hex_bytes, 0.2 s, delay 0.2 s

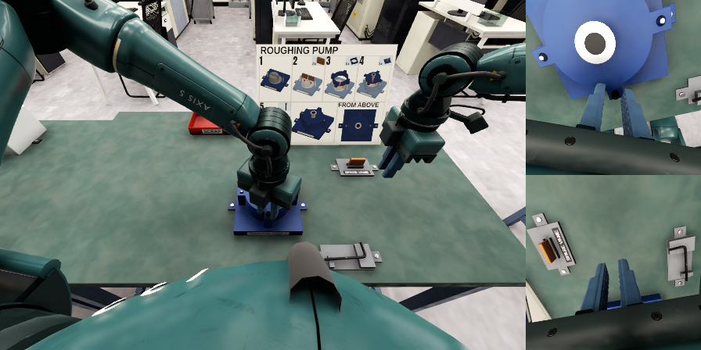R 271 342 318, 0 100 0, 0 0 -100, 14. L 10 406 251, 0 100 -1, 87 -1 -48, 22. Base. Head 10 49. Camera 487, 0 75 66, 100 0 0

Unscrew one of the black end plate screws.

800800800800800800DED8067FB7FE80E7E9D85CD6800800800800800
